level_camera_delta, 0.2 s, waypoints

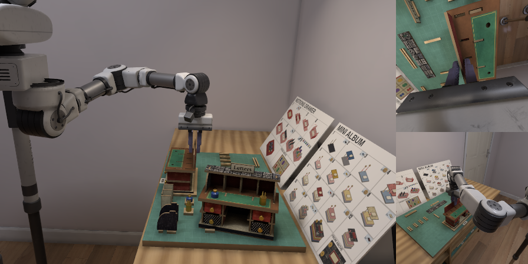R 1 363 995, 0 100 0, -100 0 2, 15. Base. Camera 506, 1 29 96, 100 -3 0

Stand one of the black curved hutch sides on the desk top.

R500494500500500500500
